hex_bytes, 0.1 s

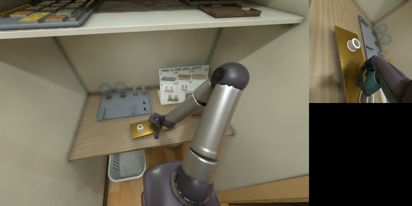R 7 733 438, 16 96 25, -85 0 53, 0, tips 18 40 107, 19 51 108, 7 44 68, -10 41 61, -22 40 55. Base. Camera 1613, 0 75 66, 100 0 0

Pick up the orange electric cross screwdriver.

7EA8087C67FD867801FEB8007CD80D7FE84080D80180181580280781280A80181B800800800
